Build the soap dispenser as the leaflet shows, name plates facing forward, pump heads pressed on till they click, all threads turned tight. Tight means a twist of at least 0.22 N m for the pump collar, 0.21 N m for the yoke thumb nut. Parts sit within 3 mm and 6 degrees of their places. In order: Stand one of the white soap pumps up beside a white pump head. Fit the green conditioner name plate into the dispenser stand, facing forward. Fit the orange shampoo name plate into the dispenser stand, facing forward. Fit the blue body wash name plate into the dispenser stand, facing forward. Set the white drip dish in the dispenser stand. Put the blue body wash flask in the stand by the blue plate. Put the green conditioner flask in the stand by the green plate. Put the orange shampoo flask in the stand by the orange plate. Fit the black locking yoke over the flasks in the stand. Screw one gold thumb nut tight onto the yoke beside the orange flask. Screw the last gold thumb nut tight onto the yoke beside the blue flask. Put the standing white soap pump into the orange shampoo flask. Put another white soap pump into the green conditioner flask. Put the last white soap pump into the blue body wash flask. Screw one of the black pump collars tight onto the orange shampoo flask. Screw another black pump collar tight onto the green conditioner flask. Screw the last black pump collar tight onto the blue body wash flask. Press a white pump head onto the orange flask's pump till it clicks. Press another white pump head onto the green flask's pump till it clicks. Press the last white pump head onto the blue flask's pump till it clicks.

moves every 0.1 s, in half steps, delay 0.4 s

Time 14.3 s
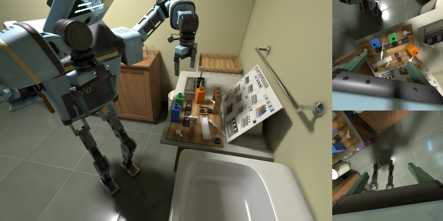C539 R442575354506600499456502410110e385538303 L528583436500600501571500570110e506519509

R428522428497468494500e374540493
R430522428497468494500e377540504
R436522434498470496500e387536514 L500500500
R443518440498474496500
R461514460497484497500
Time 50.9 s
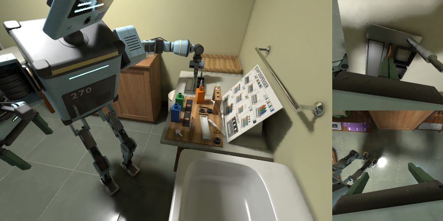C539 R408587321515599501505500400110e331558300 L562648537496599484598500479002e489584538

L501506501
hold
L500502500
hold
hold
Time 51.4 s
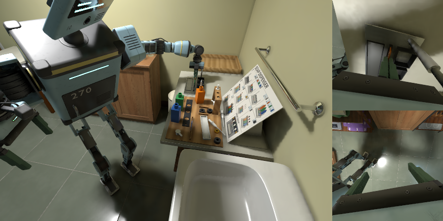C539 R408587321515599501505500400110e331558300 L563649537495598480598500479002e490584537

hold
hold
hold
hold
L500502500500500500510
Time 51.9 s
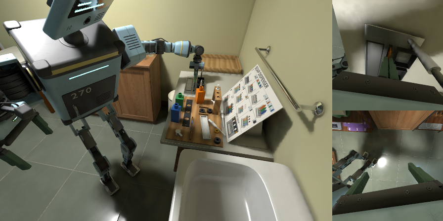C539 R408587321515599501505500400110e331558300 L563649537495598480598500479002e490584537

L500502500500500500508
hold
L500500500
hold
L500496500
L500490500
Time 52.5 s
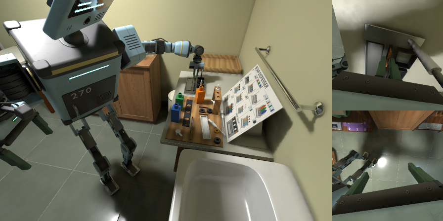C539 R408587321515599501505500400110e331558300 L563650537495598480598500479009e490585537

L500476500
L498458493
L497434477
L493416463
L492406448
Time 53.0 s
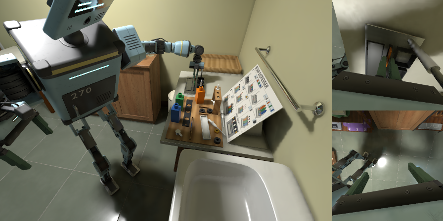C539 R408587321515599501505500400110e331558300 L562648537495598480598500479009e489584538

L487412435
L484434418503500500500
L482460403504500498505e501492501
L479480389503500500500
L477492382503500500500
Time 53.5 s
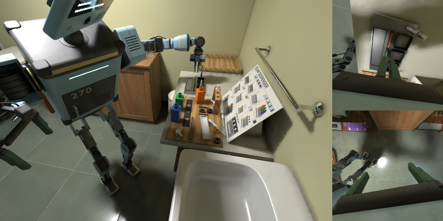C539 R408587321515599501505500400110e331558300 L561627528496598480598500479009e487582540

L479496377504500498500
L476498377504500498500
L477498379503500500500
L477496379503500500500
L477496379503500500500
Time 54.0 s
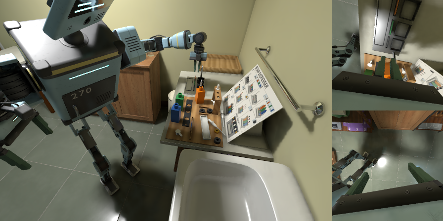C539 R408587321515599501505500400110e331558300 L556619500497599485598500479014e490580538

L476498380504502501503
L476498380506502500500
L477496379504500498500
L477496382504500498500
L477496382503500500500
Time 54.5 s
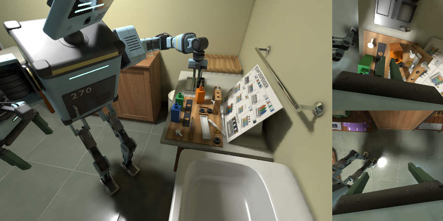C539 R408587321515599501505500400110e331558300 L550617467498599490598500480014e505572529

L477496382503500500500e560448400
L479498383504500498503e551456394
L479500386504500498500e543462389
L479506394504500498504e533470390
L484526418503500500500
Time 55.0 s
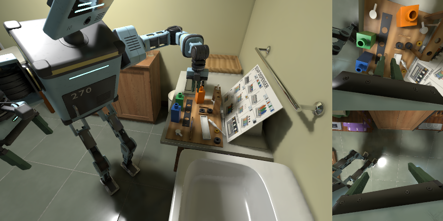C539 R408587321515599501505500400110e331558300 L544616434500600495598499479017e523556506

L490546446
L495566476
L497578494
L499578501
L500564500e504526487
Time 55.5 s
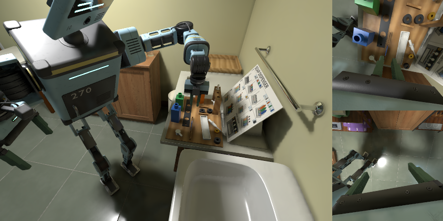C539 R408587320515599501505500400110e331558300 L539619407501600500598499479021e531550480

L500542500e503522497
L500520500
L500506500
hold
hold
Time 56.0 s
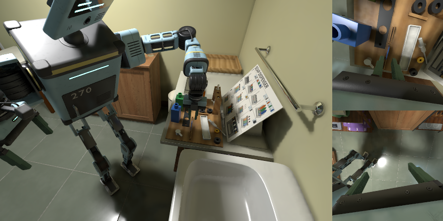C539 R408587321515599501505500400110e331558300 L539638405501600500598499479021e532557476

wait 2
L500506500
L499512501
L500526503e501500490
L500536503e501496484
L500536500
L500530500
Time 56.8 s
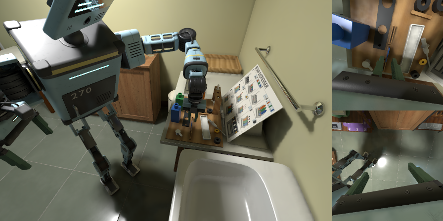C539 R408587321515599501505500400110e331558300 L539640405501600500598499479021e533557476

L499522501501500501500
L500510500
hold
hold
L500500500500500500479
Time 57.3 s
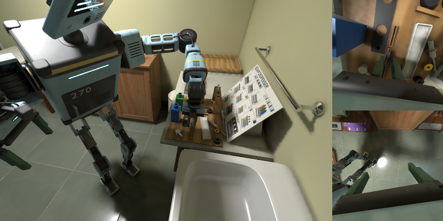C539 R408587321515599501505500400110e331558300 L539649406501600500598499479021e533558473

hold
hold
hold
hold
hold
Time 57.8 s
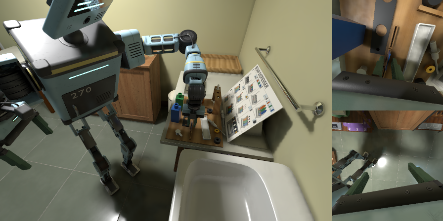C539 R408587321515599501505500400110e331558300 L539649405501600500598499479007e533559472

L500496500
L500490500
L500474500
L500454500
L502428504
L505412513
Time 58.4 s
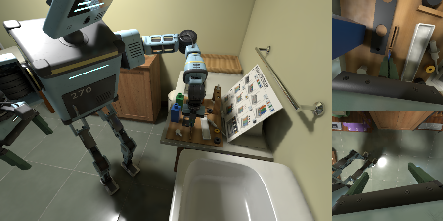C539 R408587321515599501505500400110e331558300 L539649405501600500598499479002e533558473

L508420538501500499500
L513442568e483494578
L518466594503500500500e477512597
L521480611506500500500e469526608
L524486617
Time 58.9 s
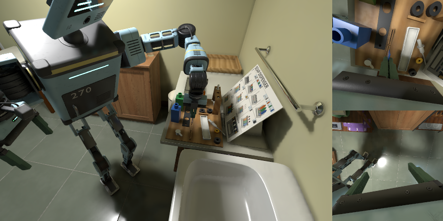C539 R408587321515599501505500400110e331558300 L540630409501600500598499479002e531551481

L523490618504500498500
L521490620504500498500
L523490621504500498500
L524488620506500500500
L524488620507500498500
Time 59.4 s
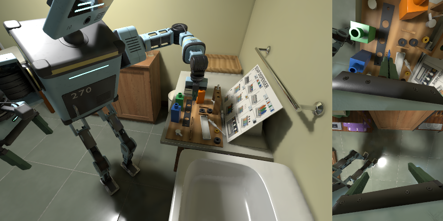C539 R408587321515599501505500400110e331558300 L545624439501600502598499479002e521558510

L524488623
L523490621506498497500e439544547
L522496615
L522506604506500500500
L519528582
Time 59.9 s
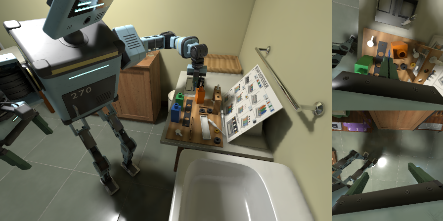C539 R408587321515599501505500400110e331558300 L550621472501600505598500479002e504574530

L513552562
L510568548
L508572541
L506568534
L506558528
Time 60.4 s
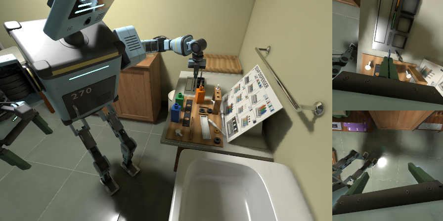C539 R408586321515599501505500400110e331558300 L554627497501600508598501479002e492582537

L503538520
L502518510
L500508503
hold
L500500500
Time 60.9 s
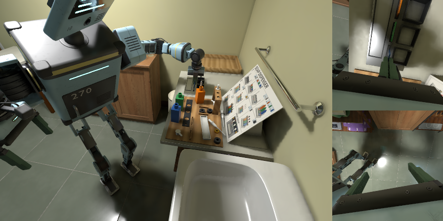C539 R408587321515599501505500400110e331558300 L556644506501600508598500479002e488584538

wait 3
L500502500
L500506500
L501510501
L501510501
L499508499
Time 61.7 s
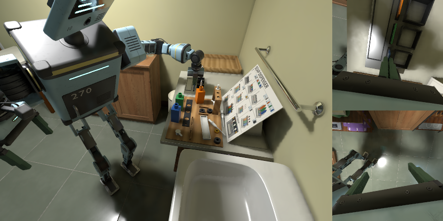C539 R408587321515599501505500400110e331558300 L556645506502600508598500479002e488585538

L498506496
L498504496497500500500
L500504500493500502500
L500506503489500503500
L500508503489500503500
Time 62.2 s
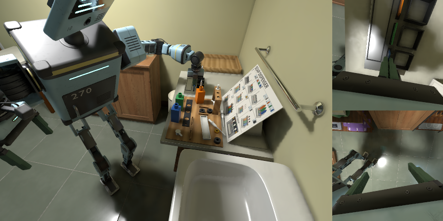C539 R408587321515599501505500400110e331558300 L556647506502600508598500479002e488585538

L500508503492500500500
L500508503
L500506500
L500506500
hold
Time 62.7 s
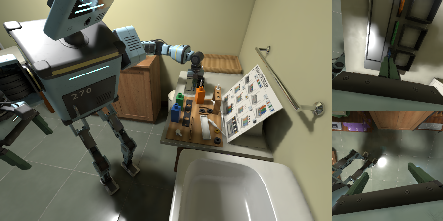C539 R408587321515599501505500400110e331558300 L556649506500600500598500479002e487587539

L500502500
hold
hold
L500500500499500501510
L500500500499500501508
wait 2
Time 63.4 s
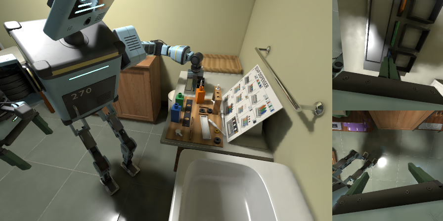C539 R408587321515599501505500400110e331558300 L556650506500600500598499479002e487587539

hold
L500496500
L500484500
L500464500
L500438500
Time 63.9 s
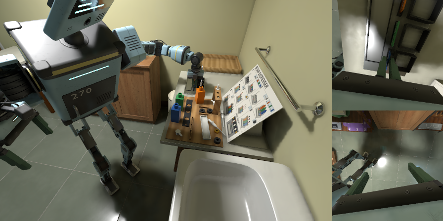C539 R408587321515599501505500400110e331558300 L556650506500600499598500479009e487587538

L500412500503500500500e503482503
L500402489503498500503e511478500
L501408470e522478494
L502432443499498501507
L502462411499498501500
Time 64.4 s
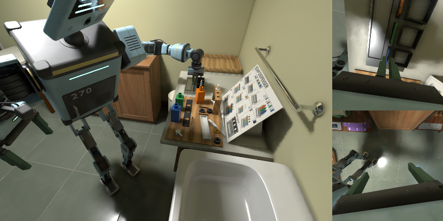C539 R408587321515599501505500400110e331558300 L556639506500600499598500479009e487585539

L502484388500496500507
L501494377500494500500
L501496374499496501508
L500498376499496501500
L501498374499494499508
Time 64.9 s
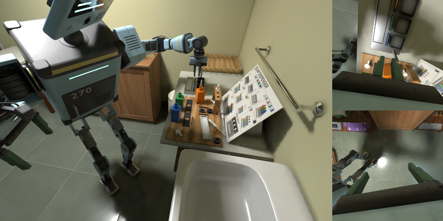C539 R408587321515599501505500400110e331558300 L556621491500600500598500481026e497578534

L501498374
L500498376499496501507
L501498374499494501500e559444404
L503500375497496500507
L502508383497496500500
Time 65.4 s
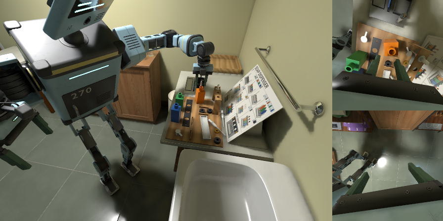C539 R408587321515599501505500400110e331558300 L557619457501600500599499486042e516562518

L500518395
L500540419500498500500
L501558438
L502572452
L501574462497500500500
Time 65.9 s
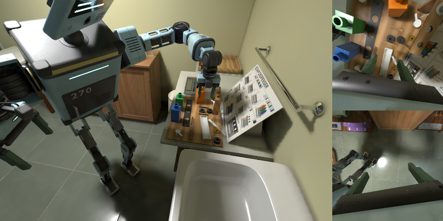C539 R408587321515599501505500400110e331558300 L558620423501600500600499490056e529550490

L499570466
L501554473
L501534484
L500516492
hold
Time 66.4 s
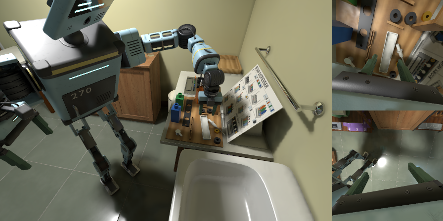C539 R408587321515599501505500400110e331558300 L558637408500600500600500491056e532555473

hold
hold
hold
hold
L499510501
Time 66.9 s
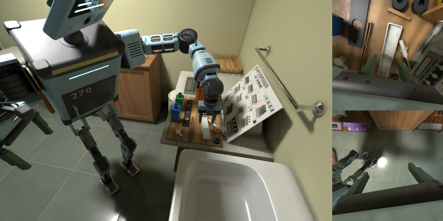C539 R408587321515599501505500400110e331558300 L558643405501600500600499491056e533557470

L499522501e501516499
L500536500
L500542500
L499534501
L500520500
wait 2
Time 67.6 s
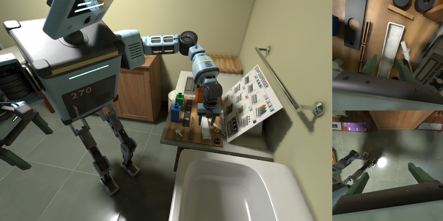C539 R408587321515599501505500400110e331558300 L558650405501600500600499491056e533560469

L501500501500500500476
hold
hold
hold
hold
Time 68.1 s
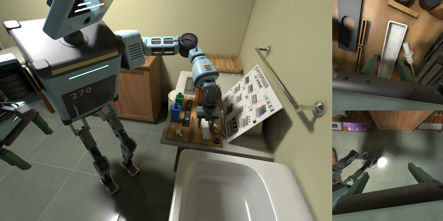C539 R408587321515599501505500400110e331558300 L558653405501600500600499491051e533561468

hold
L499498501
L500492500
L500474500
L500452500
L500422500
L501402499
L501390501
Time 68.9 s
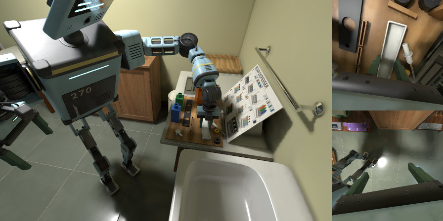C539 R408587321515599501505500400110e331558300 L558651405501600500600499491039e533560469

L500394511e492464528
L498416537e490478551
L497444567503502500500e487492568
L498470592
L494490610500504500500
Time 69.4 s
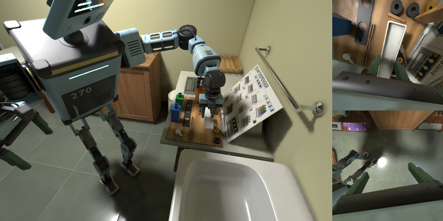C539 R408587321515599501505500400110e331558300 L558627406501600499600499491039e532550476

L491498619
L492500622500504500500
L493500620501504501500
L494500622501504501500
L494498622503504500500
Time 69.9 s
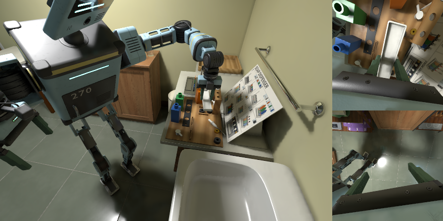C539 R408587321515599501505500400110e331558300 L557617429501600499599499489039e525553502

L494498622501504499500
L494500622501504499500e428562564
L494500622503504500500e429556551
L493498623503504500500e434548540
L496500620501504501500e434534537
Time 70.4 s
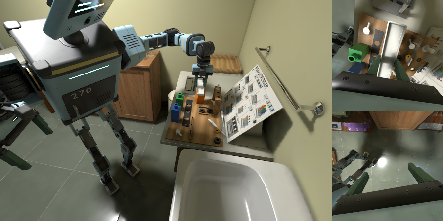C539 R408587321515599501505500400110e331558300 L554617462500600499599500485039e508571526

L494508619501504501500e437504537
L495512606e444488532
L495530589503502500500
L496548568
L498564551
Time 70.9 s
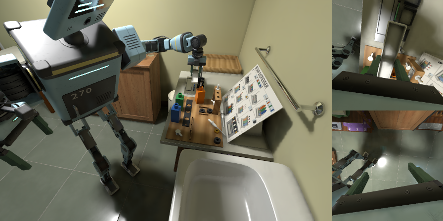C539 R408586321515599501505500400110e331558300 L552618495500600499598500481039e489581539

L498574542
L499576538
L499574538
L498568534
L498556528
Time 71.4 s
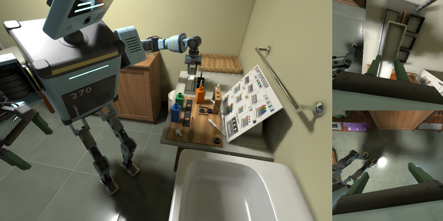C539 R408587321515599501505500400110e331558300 L550630515499600500598501480039e479584543

L498538520
L499518510
L500506503
hold
hold
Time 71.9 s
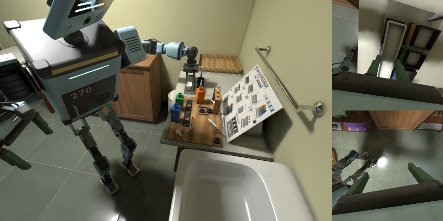C539 R408587321515599501505500400110e331558300 L549649524499600500598501480039e476587543

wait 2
L501502501
L502506504501500499500
L502510504503500500500
L500510503503500500500
L501508501
L499508499
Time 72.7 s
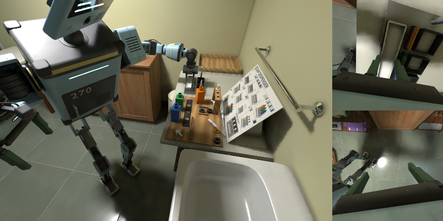C539 R408587321515599501505500400110e331558300 L550650525500600500598500480039e476588543

L498506496
hold
L500504497497500500500
L500506500496500502500
hold
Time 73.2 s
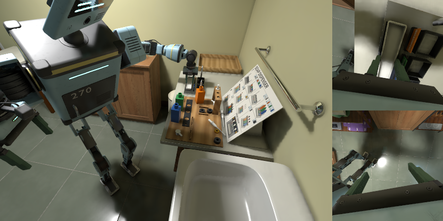C539 R408587321515599501505500400110e331558300 L550653525500600501598500480039e476588543

L499508501
hold
L500500500500500500500
L500500500497500500500
hold
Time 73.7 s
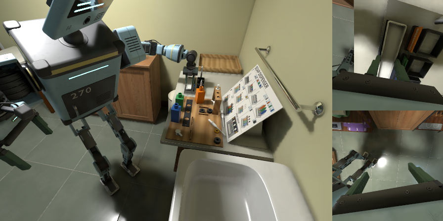C539 R408587321515599501505500400110e331558300 L550653525500600500598500480039e476588543

L500502500500500500500
L500502500
hold
hold
L499504501497500500500
L500506500
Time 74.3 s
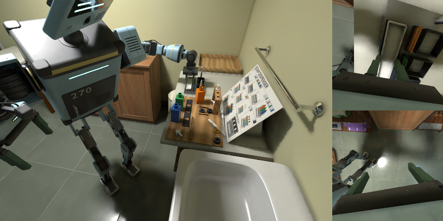C539 R408587321515599501505500400110e331558300 L550653525500600500598501480039e476588543

hold
L500508500
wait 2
L500506500
L500502500
L500500500
L500500500494500500500
hold
L500504500
L500508500
L500510500
